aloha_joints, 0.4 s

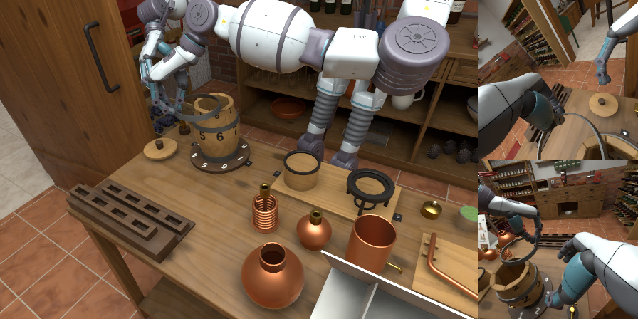R joints 44 61 -49 102 91 -44 20, 624 -235 238, -21 57 -79, 96 26 -7, 91, tips 21 2 153, 30 114 154, 6 113 155. L joints 65 24 -70 98 33 -72 49, 705 -75 241, 4 -1 -100, -94 34 -4, 0, tips 21 -47 153, 30 -64 154, 6 -65 154. Torso joints 567. Base. Camera 996 644 654, -44 -63 -64, -79 61 -6
[1.133, 0.423, -1.225, 1.710, 0.576, -1.249, 0.853, 0.00, 0.021, -0.047, 0.153, 0.030, -0.064, 0.154, 0.006, -0.065, 0.154, 0.761, 1.071, -0.859, 1.780, 1.595, -0.769, 0.348, 0.76, 0.021, 0.002, 0.153, 0.030, 0.114, 0.154, 0.006, 0.113, 0.155, 0.567, 0.000, 0.000, 0.000]

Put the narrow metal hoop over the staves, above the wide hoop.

[1.092, 0.421, -1.240, 1.864, 0.494, -1.414, 1.018, 0.00, 0.024, -0.068, 0.144, 0.029, -0.050, 0.149, 0.006, -0.060, 0.151, 0.762, 1.070, -0.860, 1.778, 1.593, -0.770, 0.349, 0.77, 0.021, 0.002, 0.153, 0.030, 0.113, 0.154, 0.006, 0.114, 0.155, 0.568, 0.000, 0.000, 0.000]
